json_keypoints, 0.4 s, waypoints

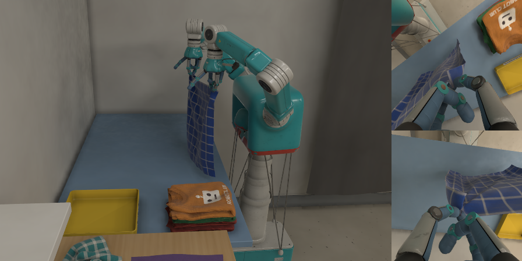R 377 -8 410, 1 0 -100, 64 77 0, 0, tips 0 -3 120, -17 0 79, 0 9 122, -98 0 106. L 331 274 413, -1 0 -100, -18 98 0, 0, tips 0 3 119, -17 0 79, 0 -9 123, -98 0 106. Base. Camera 592 1574 786, -14 -91 -38, -99 13 4
{"right": {"points": [376.5, -8.3, 529.8, 370.9, -16.0, 409.8, 383.6, -0.6, 409.8], "thumb": [0.0, -3.3, 120.0], "index": [-17.3, 0.0, 78.9], "middle": [0.0, 8.9, 122.5], "ring": [-98.1, 0.0, 106.4]}, "left": {"points": [332.7, 273.6, 533.1, 329.5, 283.7, 413.1, 333.1, 264.0, 413.0], "thumb": [0.0, 2.6, 119.4], "index": [-17.1, 0.0, 79.3], "middle": [0.0, -9.1, 123.4], "ring": [-98.1, 0.0, 106.3]}, "base": [0.0, 0.0, 0.000]}

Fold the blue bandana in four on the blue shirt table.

{"right": {"points": [377.1, -8.7, 529.6, 371.5, -16.6, 409.5, 384.3, -0.9, 409.6], "thumb": [0.0, 0.1, 118.0], "index": [-17.3, 0.0, 79.5], "middle": [0.0, 0.8, 118.2], "ring": [-97.8, 0.0, 106.4]}, "left": {"points": [332.3, 273.6, 533.1, 329.8, 283.8, 413.1, 333.4, 264.1, 413.0], "thumb": [0.0, 0.3, 118.3], "index": [-17.3, 0.0, 79.5], "middle": [0.0, -1.4, 119.1], "ring": [-98.3, 0.0, 106.1]}, "base": [-0.2, 0.1, -0.001]}
